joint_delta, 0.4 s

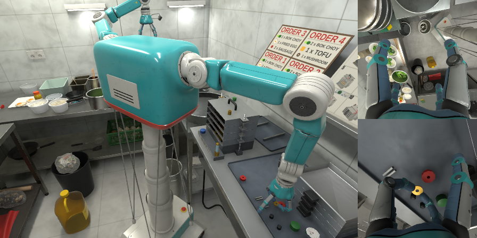R joints -11 95 -65 100 77 -15 130, 86 -605 36, 0 1 -100, -46 -89 -1, 17, tips 0 -15 111, 84 0 117, 0 15 111, -84 0 117. L joints 84 88 -53 99 -71 112 -54, 396 415 536, 0 0 -100, 0 -100 0, 126, tips 0 73 123, 73 0 123, 0 -73 123, -73 0 123. Torso joints 660. Base. Camera -541 -649 746, 65 56 -52, 65 -76 -2

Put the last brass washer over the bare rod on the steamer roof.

R490572536650300453519493t500502498i498500501m500495497r502500501 B500500500
